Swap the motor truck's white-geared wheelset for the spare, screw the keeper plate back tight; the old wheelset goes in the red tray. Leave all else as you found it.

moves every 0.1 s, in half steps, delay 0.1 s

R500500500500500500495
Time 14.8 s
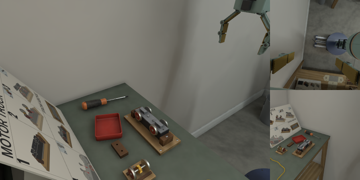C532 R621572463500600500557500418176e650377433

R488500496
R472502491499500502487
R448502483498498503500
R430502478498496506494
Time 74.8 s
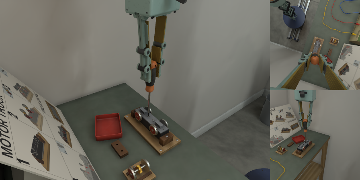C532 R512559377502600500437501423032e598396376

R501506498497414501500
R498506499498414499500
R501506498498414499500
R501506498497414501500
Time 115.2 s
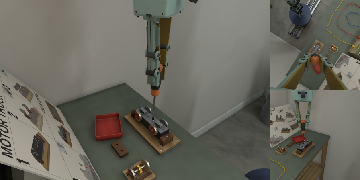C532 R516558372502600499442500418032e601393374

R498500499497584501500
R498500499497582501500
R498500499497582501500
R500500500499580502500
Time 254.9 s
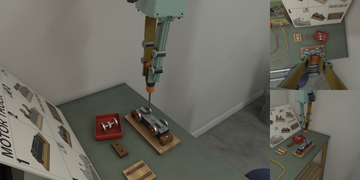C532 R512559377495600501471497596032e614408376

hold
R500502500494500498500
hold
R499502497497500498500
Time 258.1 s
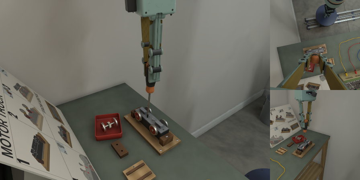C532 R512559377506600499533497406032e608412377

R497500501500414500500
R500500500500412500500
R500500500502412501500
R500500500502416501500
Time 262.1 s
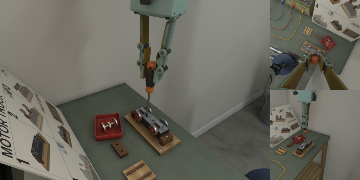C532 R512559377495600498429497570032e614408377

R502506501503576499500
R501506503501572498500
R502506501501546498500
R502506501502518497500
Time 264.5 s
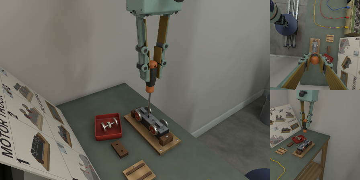C532 R512559377501600494420497440032e610411379

R500500500500416500500
R500500500500414500500
R500500500502414501500
R500502500503414499500
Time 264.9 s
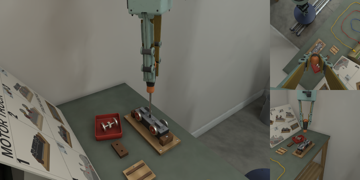C532 R512559377504600496470497404032e609412378

R501500498501412498500
R500500500500412500500
R499498502500414500500
R500498500500414500500
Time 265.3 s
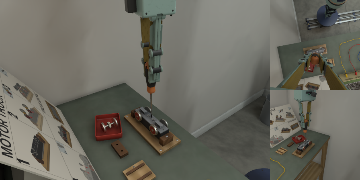C532 R512559377506600500535498406032e607413376

R500500500500412500500
R500500500500412500500
R500498500500414500500
R500500500500416500500
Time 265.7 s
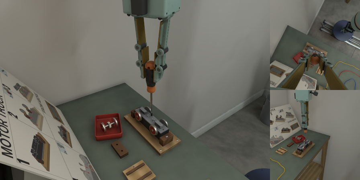C532 R512559377505600503585497447032e608412375

R502500501500416500500
R500500500500416500500
R500498500500416500500
R500500500500424500500
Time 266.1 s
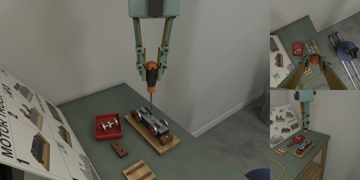C532 R512559377502600506600497508032e610411374

R500500500500454500500
hold
hold
R500498500500500500500
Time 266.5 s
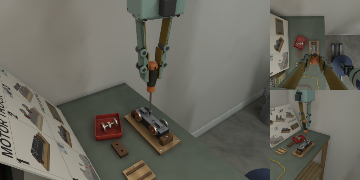C532 R512559377500600506590497543032e611410374

hold
R500500500
R500506500
R500508500500508500500
R500506500500538500500
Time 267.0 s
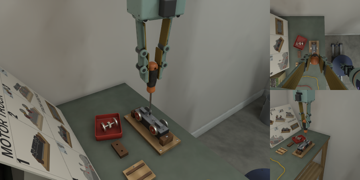C532 R512559377500600506591497542032e611410374

R500506500500568500500
R502506501500582500500
R502506501500584500500
R503506499498586499500
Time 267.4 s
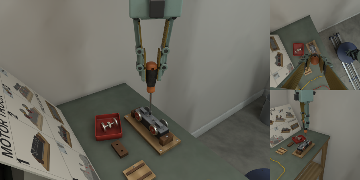C532 R512559377502600506600498495032e610411374

R501506498497588498500
R501506498497588498500
R500506500498588499500
R501506498498588499500
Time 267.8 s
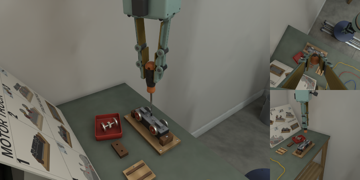C532 R512559377506600503571498430032e607413375

R501506498497588501500
R499506497497580501500
R499506497497570501500
R499506497499564502500
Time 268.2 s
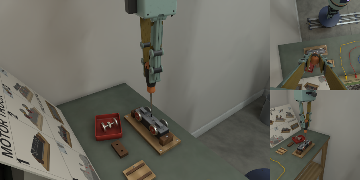C532 R512559377506600500520499402032e607413376

R499506497499564502500
R498506499497564501500
R498506499497564501500
R498506499498562503500
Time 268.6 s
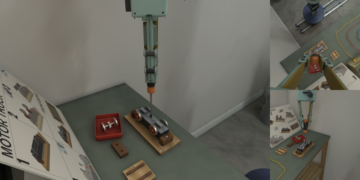C532 R512559377506600498479499402032e607413377

R499506497498564503500
R499506497498564503500
R498506499499564502500
R498506499500562500500
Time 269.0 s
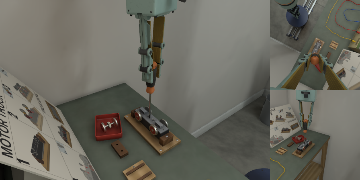C532 R512559377503600495437498422032e609411378

R498506499500564500500
R498506499501564503500
R498506499501564503500
R498506499501564503500
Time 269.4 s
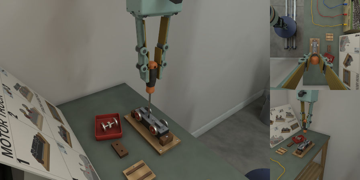C532 R512559377501600495409498459032e610411379

R498506499499564502500
R497506501501562503500
R497506501501562503500
R501506498502564501500
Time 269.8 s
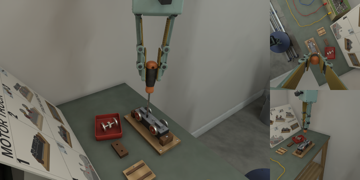C532 R512559377498600495400498504032e612410378

R500506500502564501500
R498506499500564500500
R499506502502564501500
R497506501502564501500
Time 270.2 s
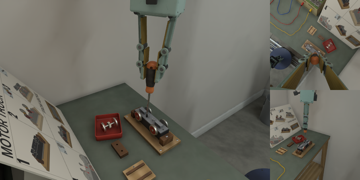C532 R512559377496600496413498549032e613409378

R500506500502562501500
R500506500502548501500
R499506502503530499500
R499506502503522499500
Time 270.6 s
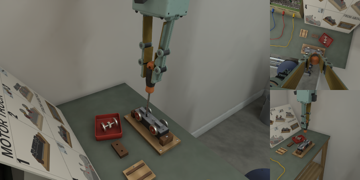C532 R512559377494600498438498578032e614408377

R500506500503522499500
R500506500502522501500
R500506500502524501500
R499506502502536501500
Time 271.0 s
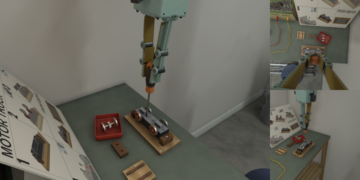C532 R512559377494600499451498587032e614408377

R499506502502550501500
R499506502501538498500
R500506500501516498500
hold
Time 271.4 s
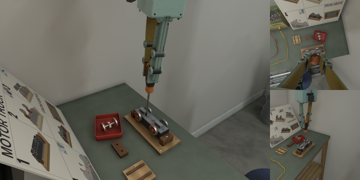C532 R512559377494600501476498597032e614408376

hold
R502500501
R502496501500496500500
R500496500500468500500
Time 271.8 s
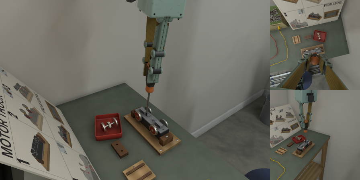C532 R512559377494600501476497597032e614408376

R500498500500440500500
R500500500500426500500
R500498500500424500500
R500498500500424500500
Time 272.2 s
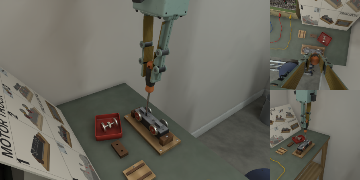C532 R512559377494600499437497578032e614408377

R500500500498426499500
R500500500498426499500
R498500499500424500500
R501500498500422500500
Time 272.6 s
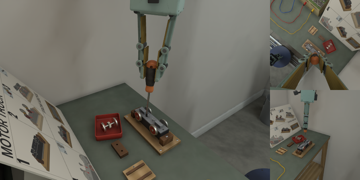C532 R512559377496600496405498532032e614408378

R501500498500420500500
R500500500500420500500
R500500500500418500500
R499500502500418500500
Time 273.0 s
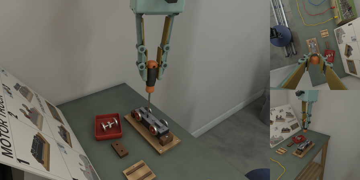C532 R512559377499600494404497473032e612410379

R499500502500418500500
R502500501501418498500
R500500500501416498500
R500500500500414500500
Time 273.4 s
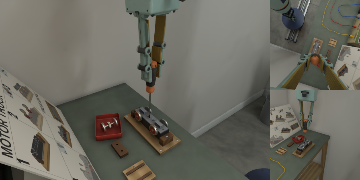C532 R512559377503600495438498422032e610411379

R500502500500414500500
R501500498500414500500
R501500498500414500500
R500500500500414500500
